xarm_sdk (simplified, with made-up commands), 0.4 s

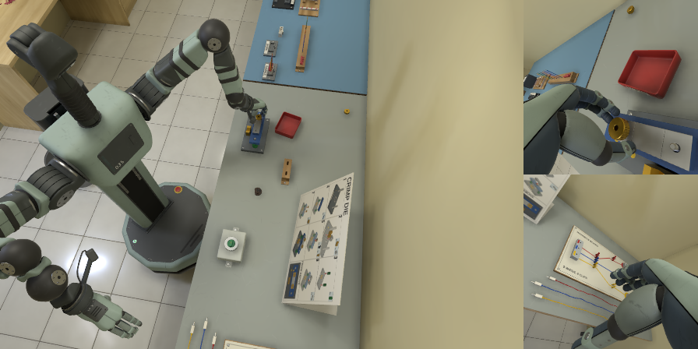R 478 -343 387, 0 0 -100, 100 0 0, 81, tips 13 -10 103, 18 89 104, 3 90 105, -11 90 102. L 310 492 102, 1 -2 -100, -21 -98 2, 35, tips 13 -16 105, 20 -63 105, 5 -63 105, -8 -34 56. Base. Camera 800 -204 1241, -26 37 -89, 83 55 -1
right.set_servo_cartesian([477.9, -342.6, 386.8, -179.9, 0.1, 90.0])
right.set_gripper_position(850)
right.move_thumb(12.5, -10.3, 103.3)
right.move_index(17.8, 89.0, 104.3)
right.move_middle(3.3, 89.6, 105.3)
right.move_ring(-10.5, 89.9, 102.2)
left.set_servo_cartesian([310.2, 491.8, 101.9, 178.7, -0.8, -12.2])
left.set_gripper_position(369)
left.move_thumb(12.7, -15.6, 104.6)
left.move_index(19.6, -63.2, 105.5)
left.move_middle(5.3, -63.1, 105.0)
left.move_ring(-8.3, -33.6, 55.6)
base.move(0.0, 0.0, 0.0)

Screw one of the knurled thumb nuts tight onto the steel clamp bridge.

right.set_servo_cartesian([479.1, -343.2, 386.2, -179.9, 0.0, 90.0])
left.set_servo_cartesian([310.6, 493.2, 103.0, 179.8, -0.2, 38.2])
left.set_gripper_position(365)
left.move_thumb(12.7, -15.4, 104.6)
left.move_index(19.8, -63.2, 105.6)
left.move_middle(5.3, -63.0, 105.0)
left.move_ring(-8.3, -33.6, 55.7)
base.move(0.1, 0.3, 0.0)
